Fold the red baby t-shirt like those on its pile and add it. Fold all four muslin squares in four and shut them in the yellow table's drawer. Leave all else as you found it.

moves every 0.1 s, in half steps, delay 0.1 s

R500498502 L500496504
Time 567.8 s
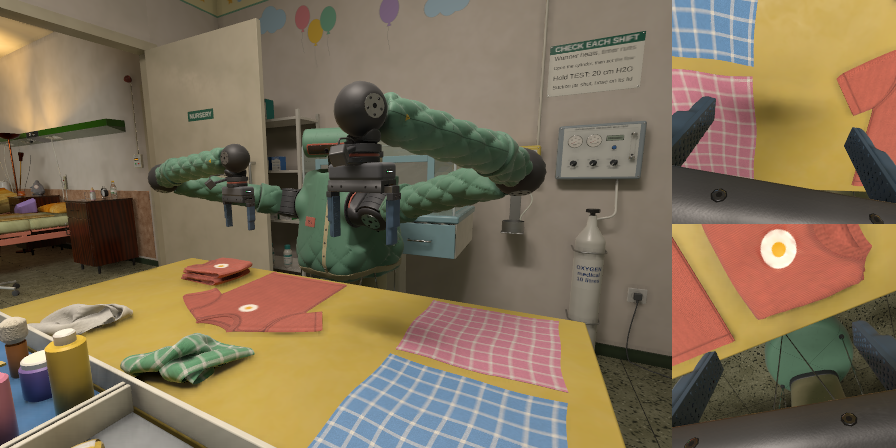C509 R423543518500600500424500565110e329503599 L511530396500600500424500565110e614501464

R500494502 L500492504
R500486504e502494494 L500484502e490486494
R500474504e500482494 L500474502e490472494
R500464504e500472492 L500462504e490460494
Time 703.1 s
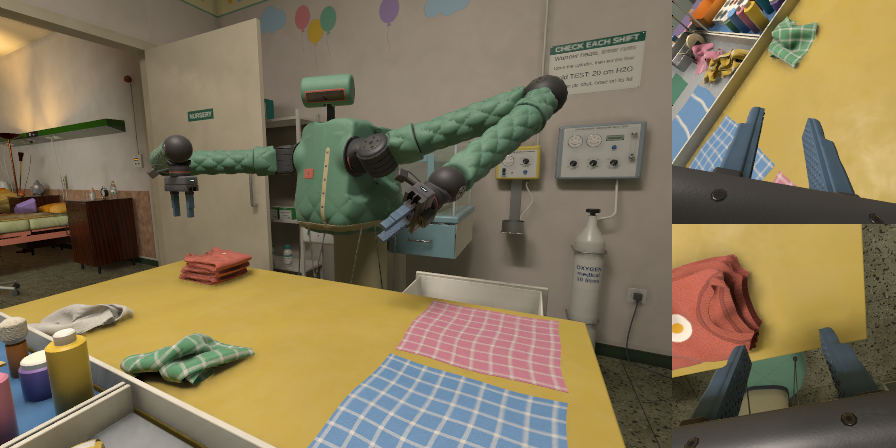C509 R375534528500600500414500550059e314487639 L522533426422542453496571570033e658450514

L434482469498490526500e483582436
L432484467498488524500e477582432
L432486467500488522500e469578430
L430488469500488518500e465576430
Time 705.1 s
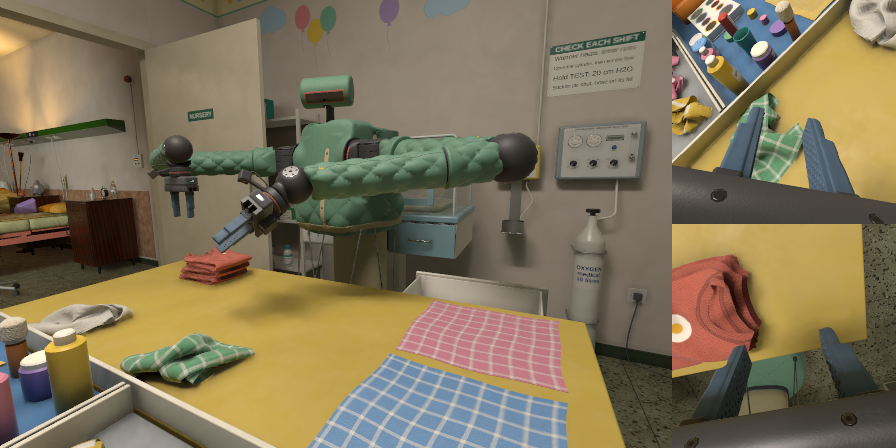C509 R375535528500600500414500550059e314488639 L437536420433554449485557581033e600493450

L460506542512516464500e414460465
Re500502494 L474506534512514464500e424460473
Re500504494 L488504526512514464500e432462479
L500500516512512464500e438462483
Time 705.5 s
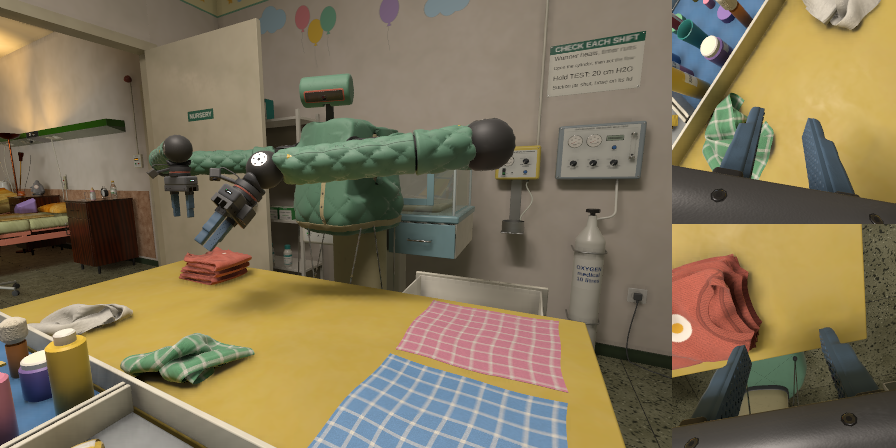C509 R375535528500600500414500550059e314487639 L428538428445574462509551585033e584485444

Re500506494 L510498510512510464500e448458487
L514494506512508468500e452454491
L520494504512508470500e458458494
L520484502512508472500e462460494
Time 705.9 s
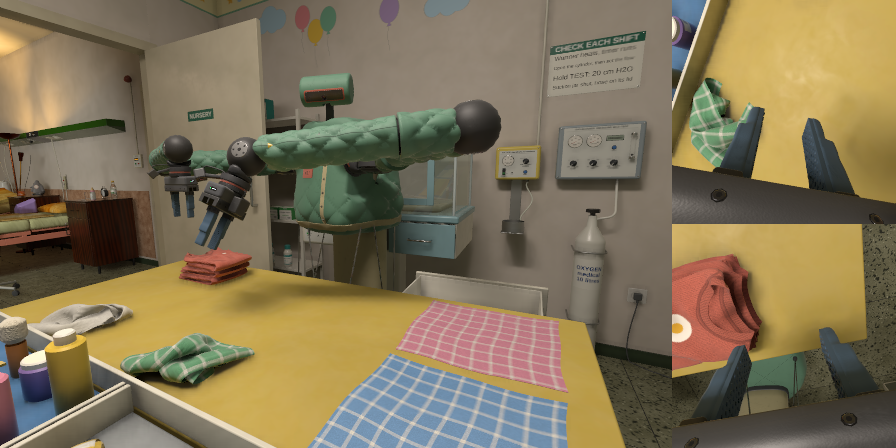C509 R375535529500600500414500550059e314488639 L429539430463589472528539588033e575476441

L522484504514508474500e462468494
L522482506514508476500e466466496
L522482506512508478500e468466498
L520478506512506480500e468470498
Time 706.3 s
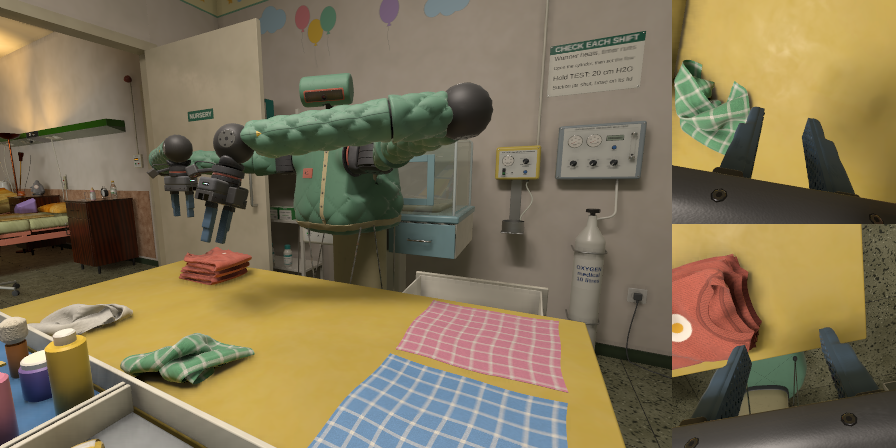C509 R375535528500600500414500550059e314487639 L433536430479596483539524589033e571468441

L518474506512506482500e470472498
L516476506510506486500e476472500
L514478506510506488500e476476500
L512480506510506488500e476482498
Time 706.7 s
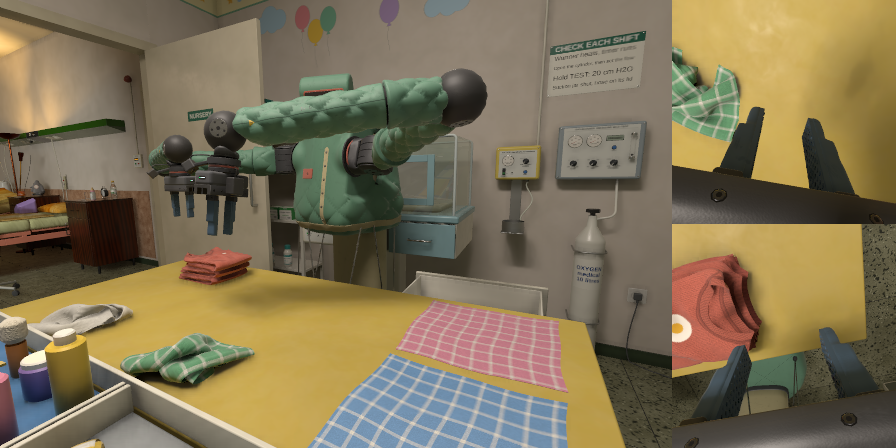C509 R375535528500600500414500550059e314487639 L437532431491599491546512588033e568461442

L510480508508506490500e476484498
L508482506506504492500e478488498
L508486506506502494500e480492498
L506488504504502496500e482494498
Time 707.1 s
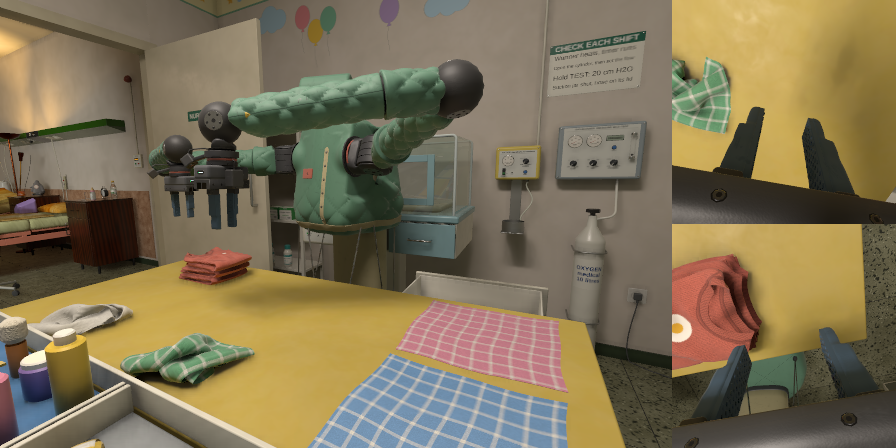C509 R375535528500600500414500550059e314487639 L439529432498600498550503587033e566456442

L504490504502502498500e484496498
hold
hold
hold
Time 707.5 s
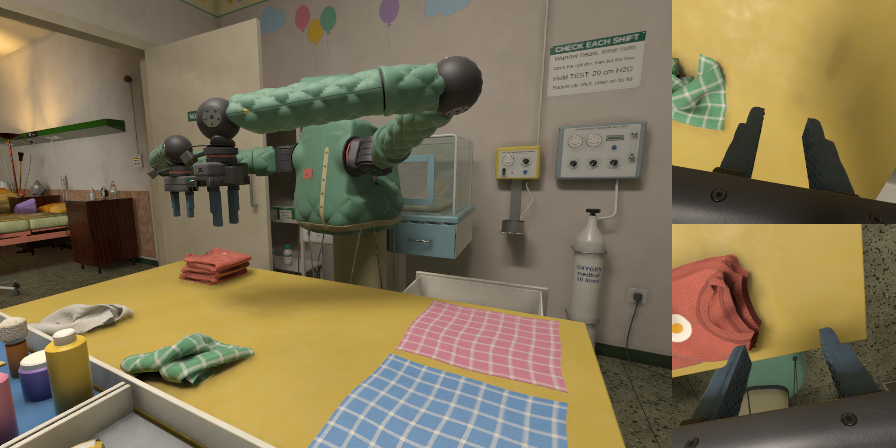C509 R375535528500600500414500550059e314487639 L440527432500600500551500586033e566455443

R494498492500494500500 L490500500
R486498478500486500496 L478502498
R478498462500476500500 L462506496
R471500452500470500492 L452508497
